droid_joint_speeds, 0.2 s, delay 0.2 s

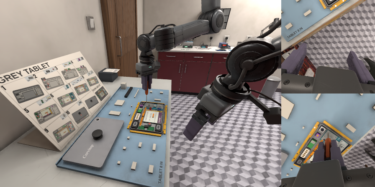R joints -14 -2 -36 95 64 -79 22, 273 -86 117, 0 -1 -100, -77 -63 0, 15. L joints -57 20 -3 122 -24 -46 -12, 110 213 137, 18 -21 -96, -77 -64 0, 94. Torso joints 727. Base. Camera 254 511 395, 7 -88 -47, -100 -8 -1

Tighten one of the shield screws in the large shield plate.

[-0.03, -0.09, 0.08, -0.02, 0.08, 0.08, 1.72, 0.87, 0.00, 0.00, 0.00, -0.01, 0.01, 0.00, -0.01, 0.01, 0.002, 0.000, 0.000, 0.00]
